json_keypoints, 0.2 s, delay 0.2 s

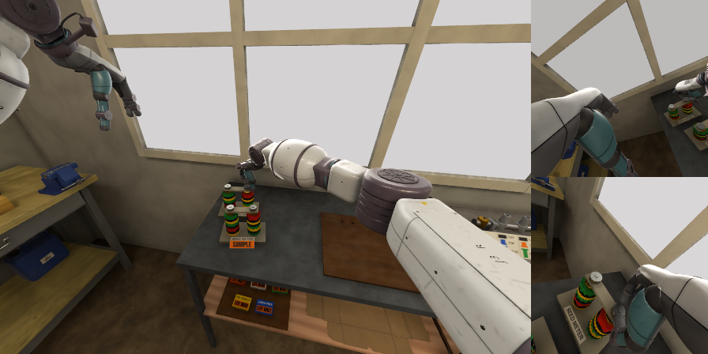R 920 170 149, 1 1 -100, 84 55 1, 12, tips 24 33 134, 26 78 135, 9 54 87. L 669 461 530, 0 0 -100, -99 -17 0, 119, tips 22 14 152, 30 -130 154, 6 -130 154. Base. Camera 171 9 662, 85 9 -52, 10 -99 0
{"right": {"points": [919.2, 168.9, 269.1, 906.3, 160.7, 149.0, 933.5, 178.4, 149.2], "thumb": [23.7, 33.4, 133.5], "index": [26.3, 78.0, 135.4], "middle": [8.9, 54.5, 87.2]}, "left": {"points": [668.4, 460.5, 650.0, 600.2, 448.7, 529.9, 737.1, 472.5, 530.2], "thumb": [21.5, 13.7, 151.9], "index": [29.9, -129.6, 153.6], "middle": [5.8, -130.1, 154.5]}, "base": [0.0, 0.0, 0.000]}

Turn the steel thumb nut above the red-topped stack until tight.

{"right": {"points": [919.0, 170.3, 267.9, 905.9, 161.8, 147.8, 933.7, 179.9, 148.1], "thumb": [10.1, 33.9, 133.5], "index": [39.3, 77.8, 135.3], "middle": [9.0, 54.5, 87.4]}, "left": {"points": [668.5, 461.0, 650.2, 600.3, 449.1, 530.0, 737.2, 472.9, 530.3]}, "base": [0.1, -0.1, 0.000]}
